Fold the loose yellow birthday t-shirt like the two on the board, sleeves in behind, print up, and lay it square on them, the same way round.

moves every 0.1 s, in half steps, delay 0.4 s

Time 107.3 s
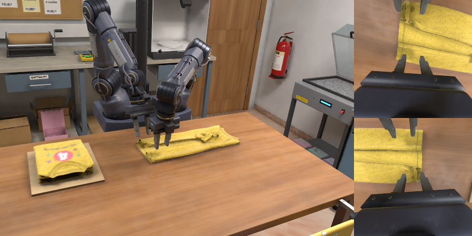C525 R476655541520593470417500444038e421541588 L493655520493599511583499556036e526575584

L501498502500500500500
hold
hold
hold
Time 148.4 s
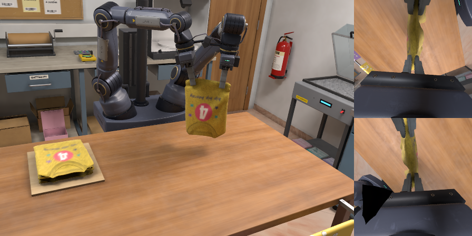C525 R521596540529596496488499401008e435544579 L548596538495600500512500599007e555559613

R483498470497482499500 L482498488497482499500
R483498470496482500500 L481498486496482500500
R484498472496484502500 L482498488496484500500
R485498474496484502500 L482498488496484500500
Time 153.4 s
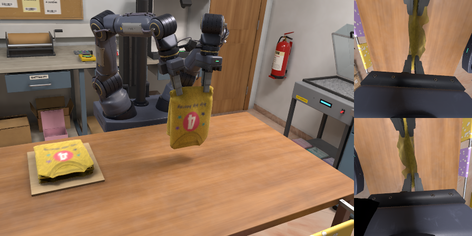C525 R507596512528596500541488409007e434551565 L531597524498599486459512591007e545559606

B490449500
B489444500
B488439500
B488436500
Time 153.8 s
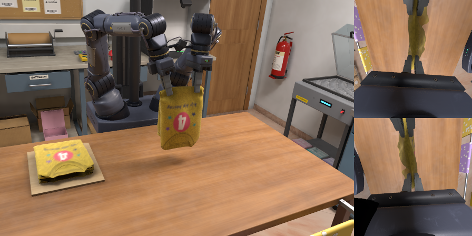C525 R496596509528596500541488409007e424551562 L520597521498599486459512591007e535558604

B487432500
B487432500
B487430500
B487431500
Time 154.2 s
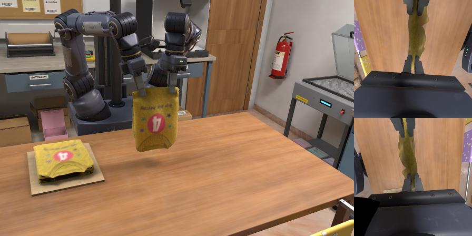C525 R473596502528596500541488409007e400551556 L497597515498599486459512591007e512558597

L496498502 B488435500
B488436500
B489441500
B490447500
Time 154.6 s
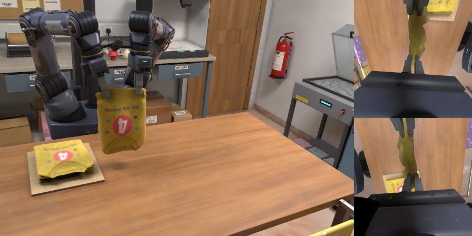C525 R444596495528596500541488409007e371551548 L468597507498599486459512591007e482559589

B491454499
B492461499
B494470500
B496478501
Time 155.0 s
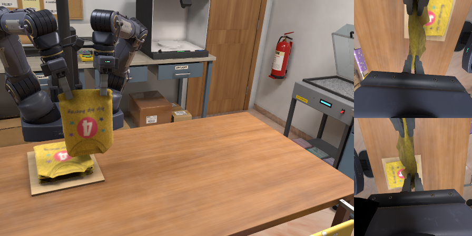C525 R417596487528596500541488409007e345551541 L441597499498599486459512591007e456559582

B498487500
hold
hold
hold
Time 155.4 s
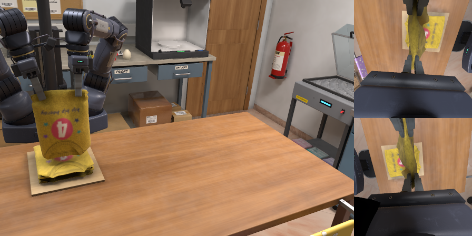C525 R400596482528596500541488409007e328551536 L424597494498599486459512591007e439559577

hold
hold
hold
hold
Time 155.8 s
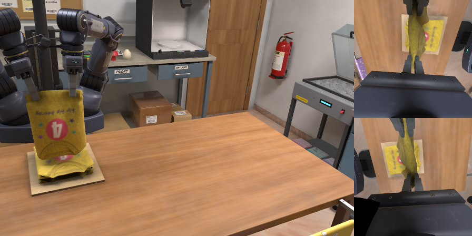C525 R397596482528596500541488409007e325551535 L421597494498599486459512591007e436559576

hold
hold
hold
hold
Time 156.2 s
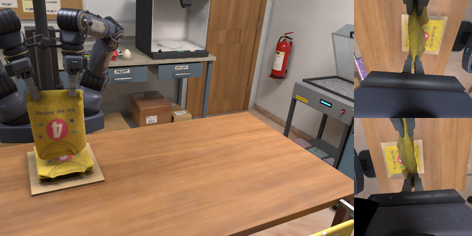C525 R397596482528596500541488409007e325551535 L421597494498599486459512591007e436559576

hold
R503498497 L503498497
R507498491497500499500 L505498491497500499500
R509500485495500498500 L509500485495500498500
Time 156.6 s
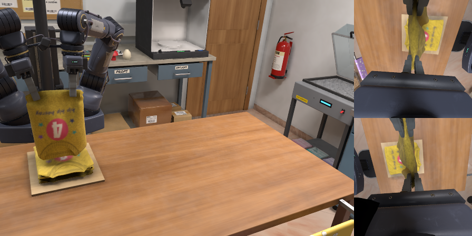C525 R397596482528596500541488409007e325551535 L421597494498599486459512591007e436559576

R509500485495500498500 L509500485495500498500
R511500485495498498500 L513500484495498498500
R512500482494498496500 L514500481494498496500
R513500479494500496500 L513500479492500497500
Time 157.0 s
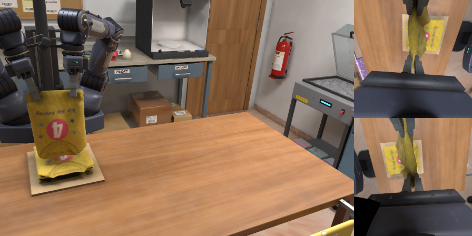C525 R398596480528596500541488409007e326552535 L422597492498599486459512591007e435559576

R514500477492500497500 L513500479492500497500
R514502477492500497500 L515502479492498497500
R514502477492500497500 L514502477492500497500
R514502477491500495500 L514502477491500495500
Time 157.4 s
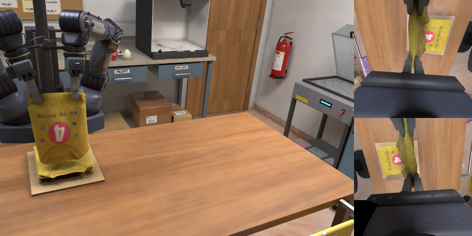C525 R401597476530595496541483410007e327553533 L424597488500598482459517590007e435560574

R514502477490498496500 L514502475490498496500
R514502475490498496500 L512504476490498496500
R514504475490500496500 L514506477490500496500
R514508475490500496500 L514506477490500496500
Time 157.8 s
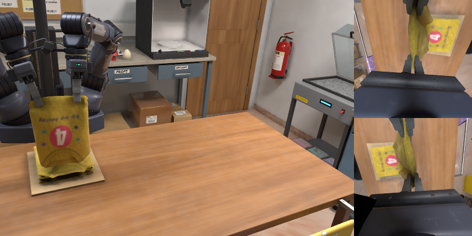C525 R404597471532594491540478411007e330555531 L427598483502597477460522589007e435562572

R512508478490500496500 L512506476490500496500
R512510476489498494500 L512512476490498496500
R511516474489498494500 L512516476489498494500
R510520477490500496500 L511520478489500494500
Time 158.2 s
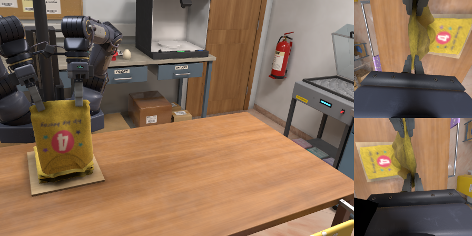C525 R407598465535592485540471413007e332556529 L430599477506595470460530587007e435563571

R510522481490500496500 L510522481490500496500
R507520486490500496500 L509520485490498496500
R505520491490500496500 L504520490490498496500
R502520495491500495500 L502520495492500497500
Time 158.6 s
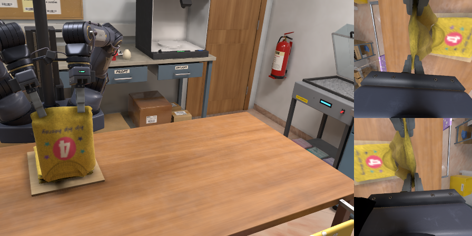C525 R410601459539590478539462416007e332557528 L433602472509592463461538584007e436564570

R501518497492498497500 L502518499492500497500
R500518500493498499500 L501518502
R500516500495500498500 L499518503495500498500
R500516500497500497500 L498516501495500498500
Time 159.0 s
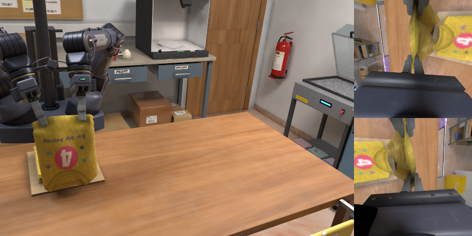C525 R412606455541587472538455419007e332557528 L435607468513589456461545581007e437564571

R498514501497500497500 L498514501
R499512503 L501510502497500499500
R499510503497500499500 L501510502497500499500
hold
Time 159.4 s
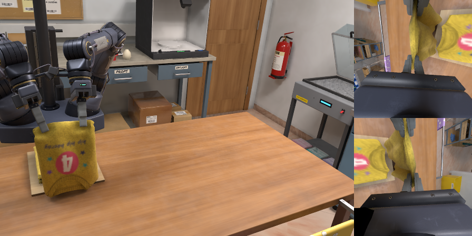C525 R412610455543584468538451421007e330557528 L435611467514587453462549579007e438563573

R501500502498500501500
hold
R499498503
hold
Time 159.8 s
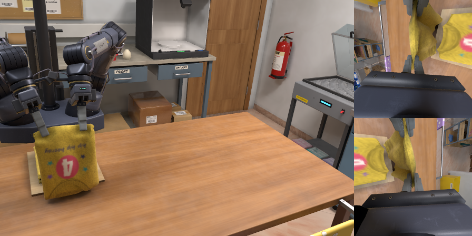C525 R412614455544583467537449422007e329557528 L435614467515586451463551578007e439562574

hold
hold
hold
hold
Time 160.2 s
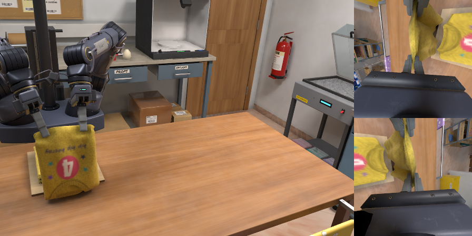C525 R412614455544583467537449422007e329557528 L435614467515586451463551578007e439562574

hold
hold
hold
hold
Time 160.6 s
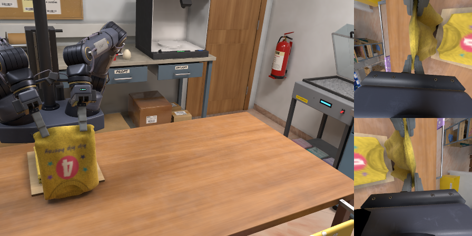C525 R412614455544583467537449422007e329557528 L435614467515586451463551578007e439562574

R497500503 L498502505497500499500
R496504506497500499500 L497504508
R495504509 L496504510497500499500
R496504510497500499500 L495504509
R496504510 L496504510497500499500
R495506513497500499500 L495506513497500499500
R493504514497500497500 L493504514497500499500
R492504516 L492504516497500499500
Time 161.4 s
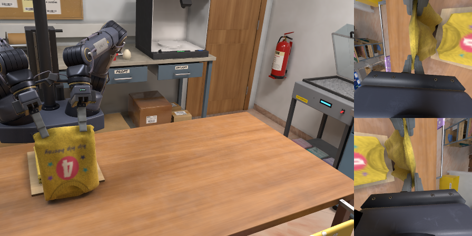C525 R412615455544583466537448423007e328556529 L435615468515585450463552577007e439561575

R490504519497500499500 L490504519497500499500
R491502521 L491502521
R490500523497500499500 L489502522497500499500
R488502524 L488502524
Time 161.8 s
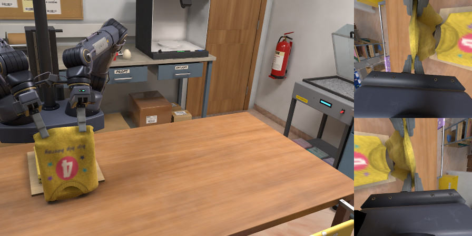C525 R411616457545582464537447424007e326554531 L434617470516584449463553576007e439560577

R487502527 L488502529
R487500527497500499500 L488500529
R486500529 L486500529497500499500
R486502529 L486502529e504492520
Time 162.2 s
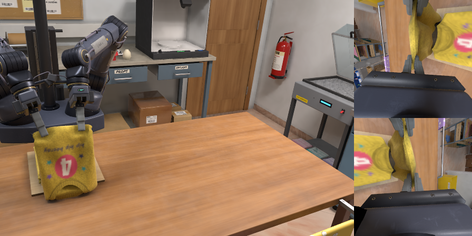C525 R409617461546581463536445425007e324552533 L432618474517583447464555575007e439557581

R486502529497500499500 L485502528497500499500
R487504527 L489504526
R489504526497498499500 L487504527497500499500
R489506526497500499500 L489506526497500499500
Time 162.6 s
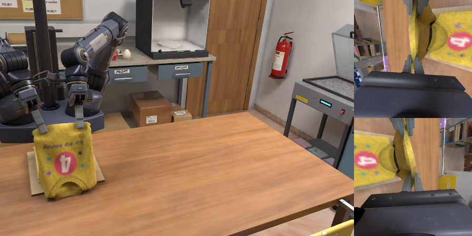C525 R406618467546580462536444425007e320549537 L429618480517583446464556575007e439554586

R488506524495500498500 L488506524497500497500
R488508524 L488508524497500497500
R488508524497500499500 L488508522496500500500
R489508522497500499500 L489508522496500500500
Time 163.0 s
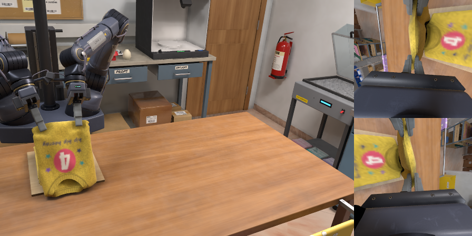C525 R403619472547579461536443426007e317547541 L427619485518582445464557574007e439552590

R491510521495500498500 L491508521497500497500
R490508519495500498500 L491510521497500497500
R492508518497500497500 L492508518
R493508516497500499500 L493506516496500500500
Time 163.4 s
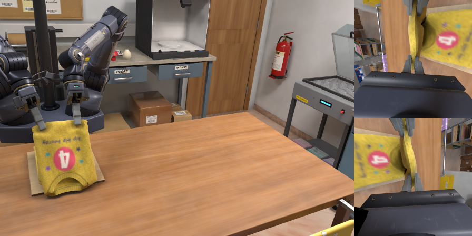C525 R401621477548578459535440428007e314546545 L424621490519580443465560572007e438550594

R493508516496500500500 L493506516
R493504514 L493506514497500497500
R497502508
R500500504499500498500
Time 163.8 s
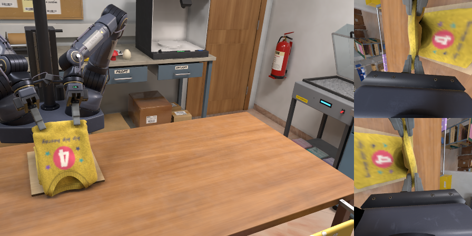C525 R399623481549576457534438429007e313545548 L423623494520578441466562571007e437549597

L501500502
R499498503
L499498503
hold
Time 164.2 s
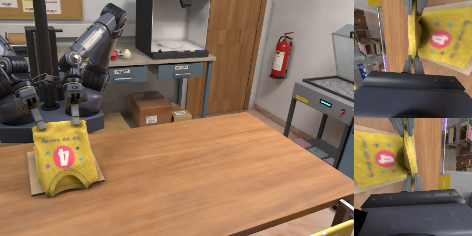C525 R398624483549575455534436431007e312544549 L421625496521577439467564569007e436548598

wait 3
R496502506 L497502508
R494506511497500499500 L496506510498500501500
R493508516 L493508514497500499500
R493508516497500499500 L493508516497500499500
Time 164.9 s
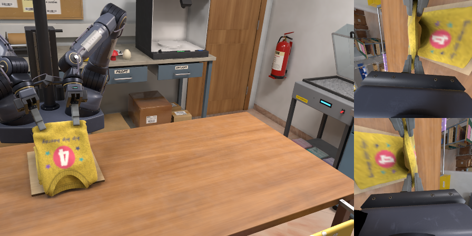C525 R398624483550574455533436431007e312544549 L421625496521577439467564569007e436548598

R493510516497500499500 L494510518497500499500
R492510518497500499500 L492512518497500497500
R492512516496500500500 L490512519495500498500
R492514516495500498500 L490514519
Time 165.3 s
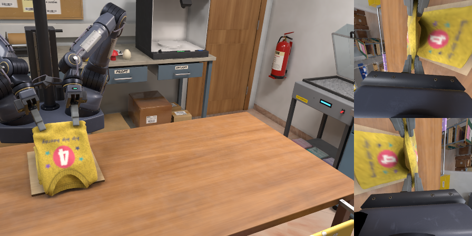C525 R397626485550574455533435431007e312544551 L420627498521576438467565569007e436547599

R493518520495500498500 L493516520497500499500
R491518521495500498500 L490516519495500498500
R491518521495500498500 L490516519495500498500
R490518519495500498500 L490518519495500498500
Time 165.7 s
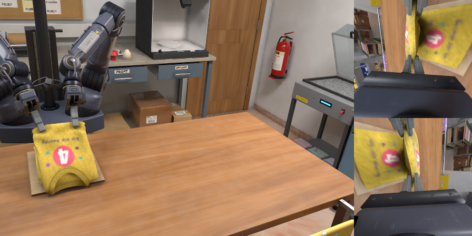C525 R396629489551572453532433433007e312543553 L419629501522574436468567567007e434547600

R490520519495500498500 L491520521495500498500
R490522519495500498500 L491522521495500498500
R490522519495500498500 L492522518494500496500
R492522516495500498500 L492524516494500496500
